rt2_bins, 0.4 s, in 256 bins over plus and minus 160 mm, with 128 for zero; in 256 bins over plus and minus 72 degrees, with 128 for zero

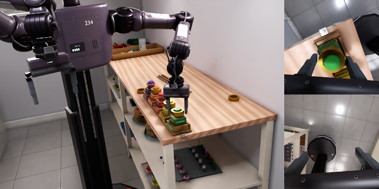R 464 -216 360, 0 0 -100, 0 -100 0, 110. L 355 310 100, 0 0 -100, -71 -70 0, 66. Base. Camera 1283 -353 639, -82 44 -36, 50 86 -10

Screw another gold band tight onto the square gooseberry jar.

0 128 128 128 128 128 128 0 128 128 128 128 127 129 204 128 128 128
